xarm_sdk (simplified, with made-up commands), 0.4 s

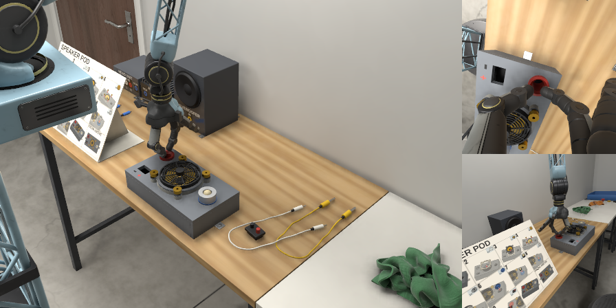R 486 161 106, 2 2 -100, 94 34 3, 11, tips 0 -22 174, 30 122 159, 0 13 175, -30 123 159. Base. Camera -168 -977 996, 51 64 -58, 78 -62 0
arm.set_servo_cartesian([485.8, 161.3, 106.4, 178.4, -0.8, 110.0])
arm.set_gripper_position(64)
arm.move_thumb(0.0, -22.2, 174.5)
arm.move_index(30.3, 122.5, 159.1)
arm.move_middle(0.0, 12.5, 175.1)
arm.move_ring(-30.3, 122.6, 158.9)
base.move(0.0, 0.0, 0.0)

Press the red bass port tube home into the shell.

arm.set_servo_cartesian([485.9, 161.0, 88.7, 178.5, -0.8, 109.9])
arm.set_gripper_position(113)
arm.move_thumb(0.0, -23.1, 175.8)
arm.move_index(30.3, 124.8, 156.8)
arm.move_middle(0.0, 20.7, 177.9)
arm.move_ring(-30.3, 125.0, 156.6)
base.move(0.1, 0.0, 0.0)
